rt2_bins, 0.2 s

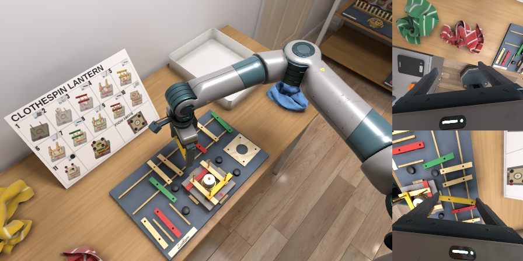R 639 -320 97, 2 -1 -100, 72 -69 2, 114. L 678 244 304, 0 0 -100, 0 -100 0, 128. Base. Camera 444 99 898, 18 -52 -83, -93 -37 3

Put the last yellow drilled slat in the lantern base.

0 110 140 145 130 129 58 48 128 128 128 128 128 128 0 128 128 128
